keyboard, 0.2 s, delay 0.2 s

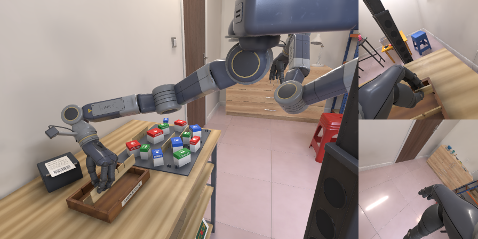R 464 201 972, 0 100 0, 2 0 100, 96, tips 15 -12 123, 21 106 124, 4 106 125, -13 107 122, -28 104 102. L -258 398 482, -7 95 -31, -93 5 37, 0, tips 15 -40 124, 24 -53 125, 6 -54 125, -10 -43 56, -22 -42 51. Base. Camera 1259, -2 37 93, 100 5 0

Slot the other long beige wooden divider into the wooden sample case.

L> a1 f5
